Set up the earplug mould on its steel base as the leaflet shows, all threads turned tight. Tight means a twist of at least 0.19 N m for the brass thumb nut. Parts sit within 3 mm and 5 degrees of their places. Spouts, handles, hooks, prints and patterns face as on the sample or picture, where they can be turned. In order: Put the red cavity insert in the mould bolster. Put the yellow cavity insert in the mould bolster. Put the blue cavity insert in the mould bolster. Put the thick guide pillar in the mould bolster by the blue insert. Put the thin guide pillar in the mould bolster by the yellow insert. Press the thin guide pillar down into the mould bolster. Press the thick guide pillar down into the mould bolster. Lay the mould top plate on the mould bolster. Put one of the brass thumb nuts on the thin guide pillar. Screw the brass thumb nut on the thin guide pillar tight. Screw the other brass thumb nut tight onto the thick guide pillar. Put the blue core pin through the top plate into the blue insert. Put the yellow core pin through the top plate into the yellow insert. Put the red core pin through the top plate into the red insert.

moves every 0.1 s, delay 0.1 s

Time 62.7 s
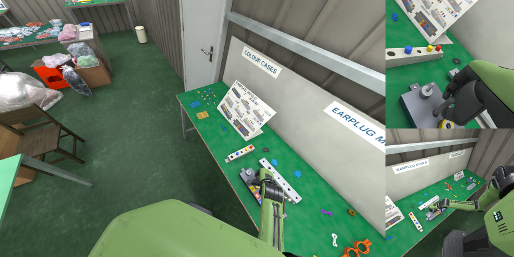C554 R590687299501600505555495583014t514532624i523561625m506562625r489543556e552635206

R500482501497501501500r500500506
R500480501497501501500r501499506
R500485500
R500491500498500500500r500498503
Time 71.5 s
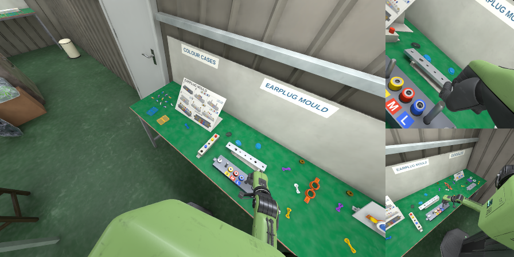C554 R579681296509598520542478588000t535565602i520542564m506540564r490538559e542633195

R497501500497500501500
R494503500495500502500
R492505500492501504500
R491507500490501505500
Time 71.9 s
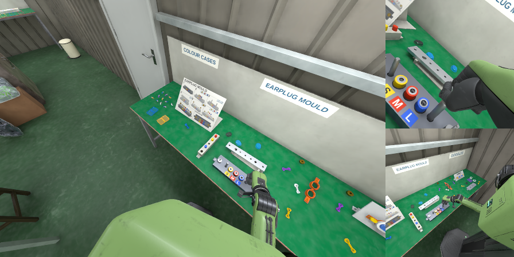C554 R577683295506599512543486589000t535565602i520542564m506540564r490538559e541634198

R491509500490500505500
R494511500492500504500
R496512499495500502500
R498511499
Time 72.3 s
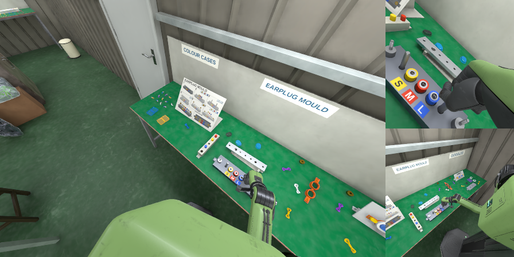C554 R574687294500600501543499590000t535565602i520542564m506540564r490538559e540635203

R499509500499500500500
R499508499
R500507498500500500500
R500507497
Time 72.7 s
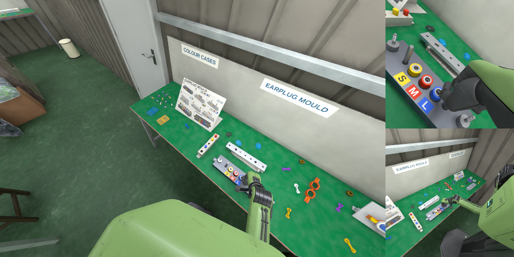C554 R574690294500600500543500590000t535565602i520542564m506540564r490538559e540635203

R499509495
R499511495
R499513495
hold
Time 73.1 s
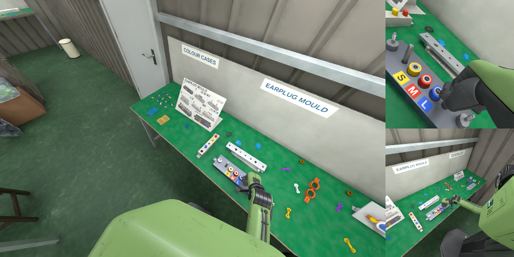C554 R575691294501600502543497590000t535565602i520542564m506540563r490538559e540635203

R498512496m499501501
Rm499501502
hold
hold
R497513498
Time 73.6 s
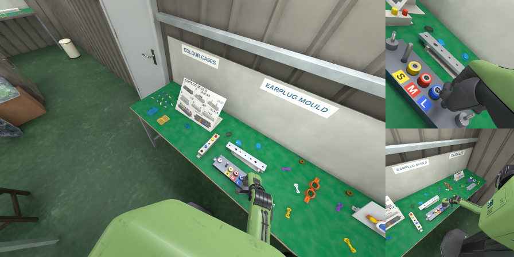C554 R575691294502600503543497590000t535565602i520542564m505540563r490538559e541635202

R496515498
R496517498
R496519497m501501502
R496520496
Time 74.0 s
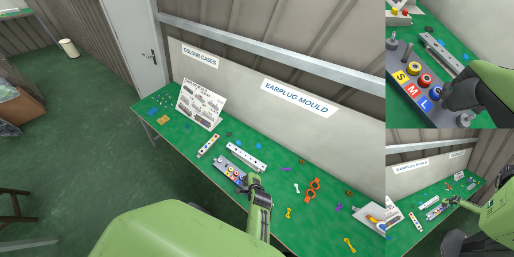C554 R575692294502600503543496590000t535565602i520542564m505540564r490538559e541635203

R496519496
hold
R496515496
hold
hold
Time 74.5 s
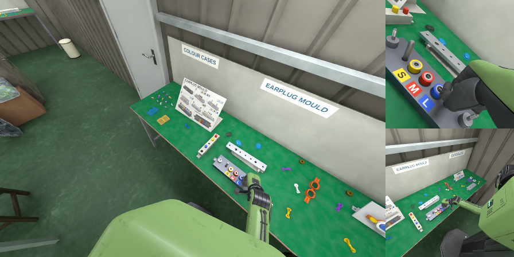C554 R575694294502600503543496590000t535565602i520542564m506540564r490538559e541635203

R496515496
R495517495
R495518495
R494520494m499500500
hold
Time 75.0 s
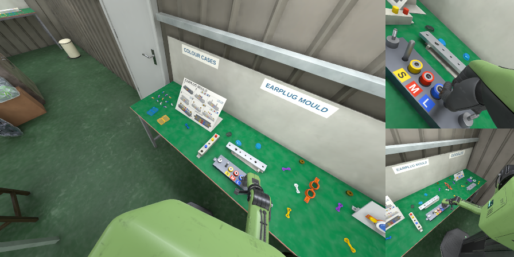C554 R575694295502600504543495590000t535565602i520542564m506540564r490538559e541635203

R495520494495500503500
hold
hold
R495515496
R496511497
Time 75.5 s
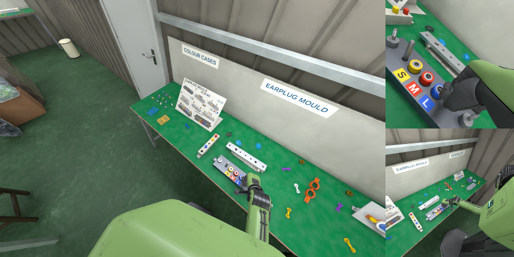C554 R575694294502600504542496590000t535565602i520542564m505540564r490538559e541635203

R498505500496501503500m500501500
R499500501
R499495502499500501500
R499490503502500499500m501500501
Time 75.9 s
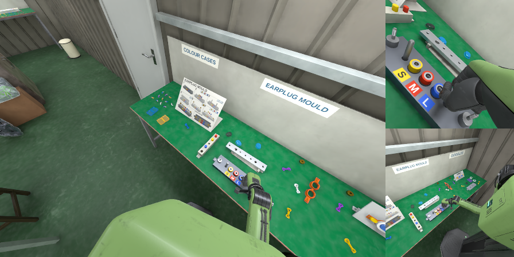C554 R575693294501600501543499590000t535565602i520542564m505541564r490538559e540635203

R501485509507499497500m501500500
R503483516511499495500m500499500
R506486524514498494500
R508490530514498493500
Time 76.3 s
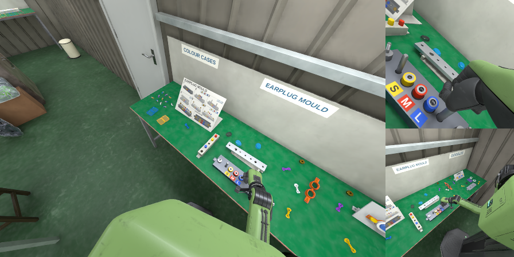C554 R576687300506599513541486590000t535565602i520542564m505540564r490538559e540635202

R510494534512498494500
R510497533509499496500
R508499526506500498500
R505500516
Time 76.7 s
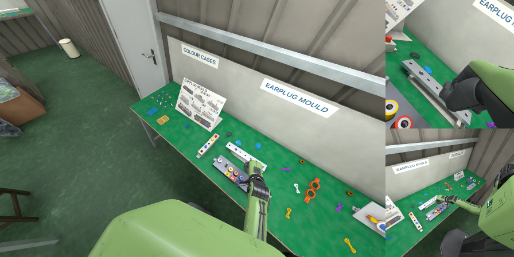C554 R580684314513595529538469587000t535565602i520542564m505540564r490538559e541636209

R502500507
hold
hold
Ri500499500
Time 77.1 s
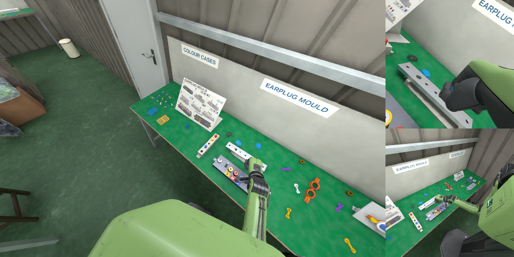C554 R581684317513595530538467587000t535565602i520542564m505540564r490538559e542637213

Rt499494506i500494512m500499504r500500501
Rt499473519i500500540m500501523r500497514
Rt488446524i501530559m499526552r499509546
Rt484438515i503561549m499559554r497547561
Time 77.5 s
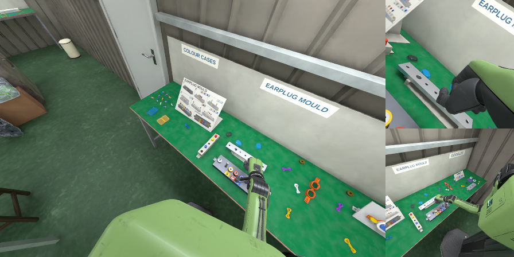C554 R581684317513595530538467587000t535548616i520536591m505538580r490534568e542637213

Rt486449502i501558521m499557534r498564546
Rt490472496i499535500m500537509r499552516
Ri499515496m500518499r500524500
Rm500510499r500514498
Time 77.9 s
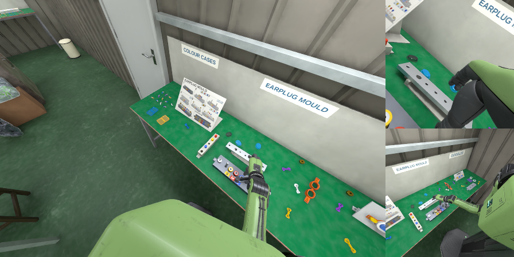C554 R581684317513595530538467587095t517490624i521600626m504599626r488596623e542637213

hold
hold
hold
R501501505500501501500t500510501i500495500m500494500r500495499
